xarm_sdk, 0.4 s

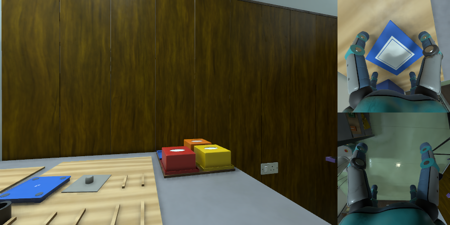R 471 -652 124, 0 0 -100, -53 -85 0, 126, tips 0 -72 123, 73 0 123, 0 73 123, -73 0 123. L 467 602 55, 1 -1 -100, 43 -90 1, 126, tips 0 70 123, 70 0 123, 0 -70 123, -70 0 123. Base. Head 0 0. Camera 168 0 245, 100 0 0, 0 -100 0
right.set_servo_cartesian([471.1, -652.4, 124.1, 179.9, 0.1, -31.9])
right.set_gripper_position(850)
right.move_thumb(0.0, -72.5, 123.1)
right.move_index(72.9, 0.0, 123.5)
right.move_middle(0.0, 72.9, 123.3)
right.move_ring(-72.7, 0.0, 123.3)
left.set_servo_cartesian([467.5, 602.3, 54.8, 179.4, -0.4, 25.3])
left.set_gripper_position(850)
left.move_thumb(0.0, 69.9, 123.2)
left.move_index(69.6, 0.0, 123.2)
left.move_middle(0.0, -69.6, 122.9)
left.move_ring(-69.5, 0.0, 123.3)
base.move(0.0, 0.0, 0.0)
head.move(0.1, 0.1)

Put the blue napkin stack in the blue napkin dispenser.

right.set_servo_cartesian([470.9, -652.4, 124.2, 179.9, 0.1, -31.9])
right.move_index(72.8, 0.0, 123.5)
right.move_middle(0.0, 72.4, 123.1)
right.move_ring(-72.4, 0.0, 123.2)
left.set_servo_cartesian([467.1, 601.0, 35.0, 179.4, -0.4, 25.3])
left.move_thumb(0.0, 69.8, 123.5)
left.move_index(69.8, 0.0, 123.4)
left.move_middle(0.0, -70.2, 123.3)
left.move_ring(-69.7, 0.0, 123.5)
